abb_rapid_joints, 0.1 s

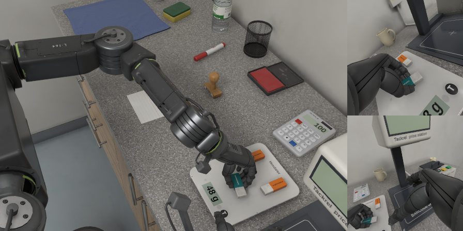R joints 66 117 -58 144 57 -39 117, 414 -354 194, 60 50 -63, 69 -72 7, 81, tips 13 -10 103, 18 89 104, 3 90 105, -11 90 102, -24 88 86. L joints 88 -4 -94 80 51 -59 80, 523 -214 35, 1 -24 -97, -94 34 -9, 18, tips 12 -19 105, 18 -50 105, 3 -49 106, -10 -48 102, -23 -44 92. Torso joints 682. Camera 198 -517 725, 30 60 -74, 89 -45 0
T_ROB_R: MoveAbsJ [66.3,117.3,-58.0,143.8,57.1,-38.8,116.6], vmax, fine, tool0;
T_ROB_R: g_MoveTo 80.6;
T_ROB_R: Set_thumb [12.5,-10.4,103.3];
T_ROB_R: Set_index [17.8,89.0,104.3];
T_ROB_R: Set_middle [3.3,89.6,105.3];
T_ROB_R: Set_ring [-10.6,89.9,102.2];
T_ROB_R: Set_little [-23.7,87.8,85.8];
T_ROB_L: MoveAbsJ [87.9,-4.0,-94.2,79.9,50.8,-59.4,80.0], vmax, fine, tool0;
T_ROB_L: g_MoveTo 17.6;
T_ROB_L: Set_thumb [12.2,-19.2,104.6];
T_ROB_L: Set_index [17.5,-49.7,105.3];
T_ROB_L: Set_middle [3.4,-48.9,105.7];
T_ROB_L: Set_ring [-10.1,-48.0,102.3];
T_ROB_L: Set_little [-23.1,-44.4,92.0];
Set_torso [681.8];

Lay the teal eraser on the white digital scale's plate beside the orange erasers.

T_ROB_R: MoveAbsJ [66.4,117.3,-58.5,143.9,56.5,-38.6,116.9], vmax, fine, tool0;
T_ROB_L: MoveAbsJ [86.4,-3.9,-93.8,79.9,49.3,-59.5,79.9], vmax, fine, tool0;
T_ROB_L: g_MoveTo 2.3;
T_ROB_L: Set_thumb [11.4,-31.7,101.6];
T_ROB_L: Set_index [17.7,-42.8,103.6];
T_ROB_L: Set_middle [3.7,-45.0,103.8];
T_ROB_L: Set_ring [-9.9,-45.8,101.4];
Set_torso [683.7];
